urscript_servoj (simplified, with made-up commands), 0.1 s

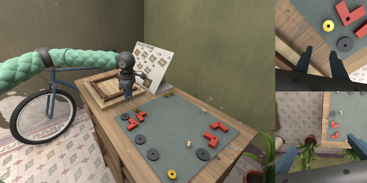R joints 126 60 -92 98 -67 115 -138, 678 -420 482, 0 0 -100, 0 100 0, 110. L joints 89 40 -87 112 -91 92 1, 711 103 92, 0 1 -100, -94 -33 -1, 38. Torso joints 603. Base. Camera 284 -330 519, 64 55 -54, 64 -77 -3
right: servoj([2.2011, 1.0494, -1.6129, 1.7068, -1.1711, 2.0133, -2.3999])
right: rq_move(0)
left: servoj([1.5501, 0.7055, -1.5165, 1.9532, -1.5835, 1.6140, 0.0155])
left: rq_move(167)
set_torso([0.603])
set_base([0.000, 0.000, 0.0000])

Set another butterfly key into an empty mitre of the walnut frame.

right: servoj([2.1992, 1.0514, -1.6135, 1.7120, -1.1718, 2.0099, -2.3979])
left: servoj([1.5481, 0.5926, -1.5207, 1.9227, -1.5896, 1.6065, 0.0654])
set_torso([0.605])
set_base([0.000, 0.000, -0.0005])
